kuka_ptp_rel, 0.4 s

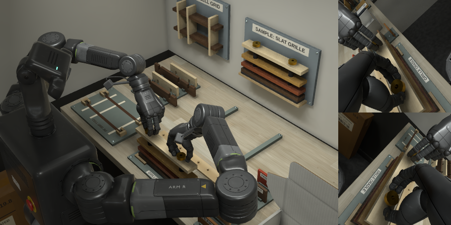R joints 97 47 -92 111 115 -60 -38, 381 -82 1002, 0 -1 -100, -12 99 -1, 36, tips 15 21 124, 24 72 125, 6 72 126, -10 40 65, -21 39 59. L joints 99 48 -96 112 117 -58 -39, 379 90 1001, 0 1 -100, 11 99 1, 23, tips 16 -27 124, 23 -65 125, 6 -65 125, -10 -41 58, -21 -40 52. Torso joints 298. Base. Camera -300 -1000 2040, 46 65 -61, 79 -61 -6

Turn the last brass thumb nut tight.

R: PTP_REL {A1 -3.79, A2 -12.82, A3 4.85, A4 -16.02, A5 9.29, A6 -26.88, A7 -38.68}
R: GRIP(36.3)
L: PTP_REL {A1 -3.63, A2 -12.29, A3 4.11, A4 -15.52, A5 9.78, A6 -25.71, A7 -38.70}
L: GRIP(7.3)
L: SET_thumb({thumb_x 0.4, thumb_y -4.0, thumb_z -0.9})
L: SET_index({index_x 0.6, index_y 2.0, index_z 0.1})
L: SET_middle({middle_x 0.0, middle_y 1.7, middle_z -0.2})
L: SET_ring({ring_x 0.1, ring_y -0.6, ring_z -1.4})
